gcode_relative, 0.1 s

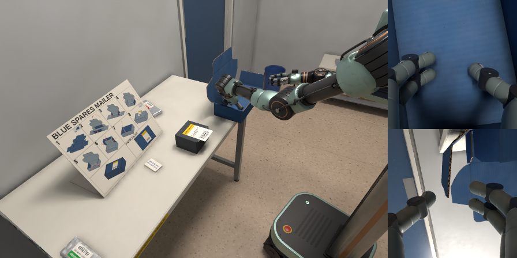R 569 -215 108, 89 42 -17, -41 91 7, 40, tips 0 -29 146, 12 28 147, -12 28 146. L 624 43 23, 12 -49 -86, -99 -4 -11, 40, tips 0 29 145, 12 -28 147, -12 -28 147. Base. Camera 2 881 750, 58 -50 -64, -69 -72 -6

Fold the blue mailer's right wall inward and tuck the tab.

T1 G91 G1 X3.1 Y-2.7 Z2.2 A0.5 B-0.2 C-0.5 S40.2
T2 G91 G1 X0.0 Y0.0 Z0.0 A0.0 B0.0 C0.0 S41.9
